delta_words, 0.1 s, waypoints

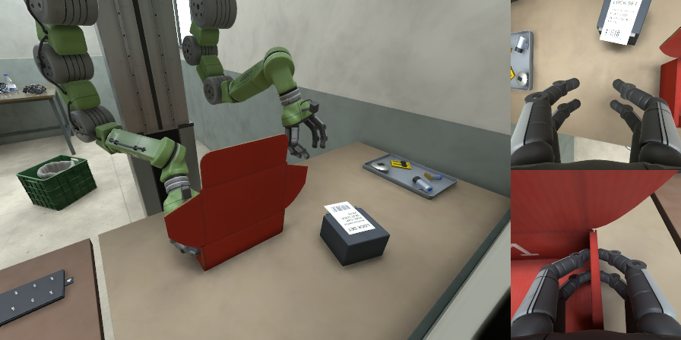R -133 442 389, 37 66 -65, -85 -5 -53, 4, tips 19 -13 146, 18 8 146, -18 9 143, -18 -14 143. L 168 296 644, 42 89 -16, -80 28 -54, 48, tips 19 32 146, 18 -32 147, -18 -32 147, -18 32 147. Base. Camera 488, 0 50 87, 100 -1 0

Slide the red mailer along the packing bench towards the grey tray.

R away 1 tipaway 0 close 4t500510496i500484493m500496499r500503499 L right 1 tipaway 0 close 1t500500500i500500500m500500500r500500500 B500544494
